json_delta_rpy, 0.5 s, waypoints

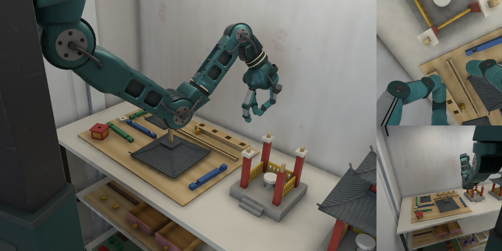R 508 -314 231, 8 -1 -100, -23 97 -3, 23, tips 0 -6 152, 40 23 153, -6 3 153. Base. Camera -465 -523 732, 79 36 -50, 42 -91 2

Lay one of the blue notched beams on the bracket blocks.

{"arm": {"position": {"x": 30.3, "y": 187.5, "z": -49.2}, "rotation": {"roll": 3.4, "pitch": -3.0, "yaw": -0.7}, "grip": 0.17, "thumb": {"thumb_x": 0.0, "thumb_y": 10.7, "thumb_z": -6.3}, "index": {"index_x": 0.9, "index_y": 0.0, "index_z": -0.5}, "middle": {"middle_x": 14.5, "middle_y": -8.4, "middle_z": -9.5}}, "base": {"forward": -0.1, "left": 0.0, "turn_left": 0.0}}
